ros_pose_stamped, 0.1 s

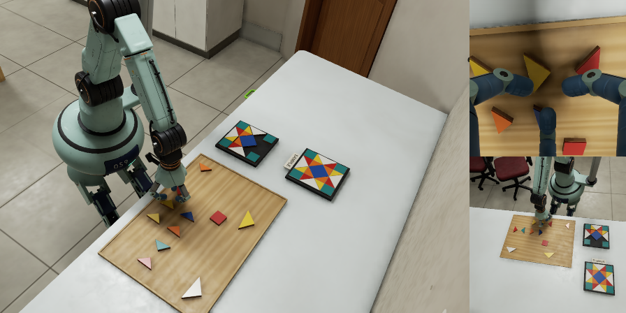R 355 -19 47, 0 0 -100, 37 93 0, 32, tips 0 -24 133, 21 12 133, -21 12 132. Base. Camera 987 -476 1036, -45 53 -72, 70 71 8
pose: {position: {x: 0.3551, y: -0.0190, z: 0.0466}, orientation: {x: -0.190, y: -0.982, z: -0.001, w: 0.002}}
gripper: {position: 0.0319}
thumb: {thumb_x: 0.0000, thumb_y: -0.0240, thumb_z: 0.1328}
index: {index_x: 0.0206, index_y: 0.0118, index_z: 0.1328}
middle: {middle_x: -0.0208, middle_y: 0.0121, middle_z: 0.1323}
base: {forward: 0.0000, left: 0.0000, turn_left: 0.000}

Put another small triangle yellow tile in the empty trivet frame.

pose: {position: {x: 0.3613, y: -0.0667, z: 0.0392}, orientation: {x: -0.036, y: -0.999, z: 0.004, w: 0.004}}
gripper: {position: 0.0317}
thumb: {thumb_x: 0.0000, thumb_y: -0.0242, thumb_z: 0.1329}
index: {index_x: 0.0204, index_y: 0.0125, index_z: 0.1325}
middle: {middle_x: -0.0211, middle_y: 0.0122, middle_z: 0.1325}
base: {forward: 0.0001, left: 0.0001, turn_left: 0.000}
